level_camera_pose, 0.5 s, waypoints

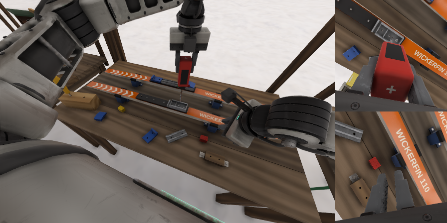R 192 324 203, -3 87 50, 58 -39 72, 13. L 62 222 378, 0 100 1, 100 0 0, 42. Base. Head 23 51. Camera 518, 0 78 62, 100 0 0
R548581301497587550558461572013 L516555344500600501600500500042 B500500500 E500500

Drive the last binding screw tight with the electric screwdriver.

L514556346500600500600500500028
